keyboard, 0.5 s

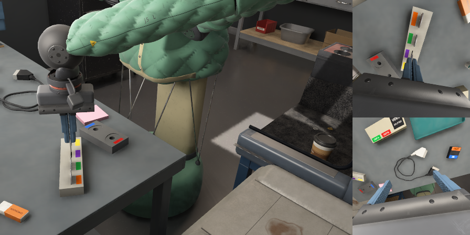R -473 264 894, 0 100 0, -68 0 73, 110. L -202 433 617, 0 100 0, -96 0 -27, 2. Camera 503, 5 50 86, 100 -9 0

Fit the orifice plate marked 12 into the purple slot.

L> f6 s1 x2
